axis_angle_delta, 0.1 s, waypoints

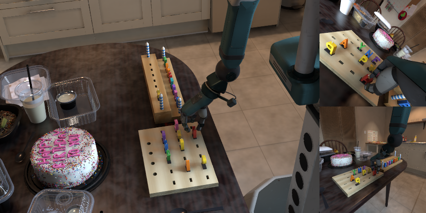R 43 472 49, 0 0 -100, 0 100 0, 9, tips 15 30 125, 15 64 126, 6 43 74. Base. Camera -994 694 1016, 77 -8 -63, -15 -99 -6

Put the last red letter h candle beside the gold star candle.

position: 0.1 0.0 -0.3; rotation: 0.65 -0.62 -0.44 0.4; gripper: 0.9; thumb: 0.0 0.0 0.0; index: 0.0 0.0 0.0; middle: 0.0 0.0 -0.1
base: 0.0 0.0 0.0
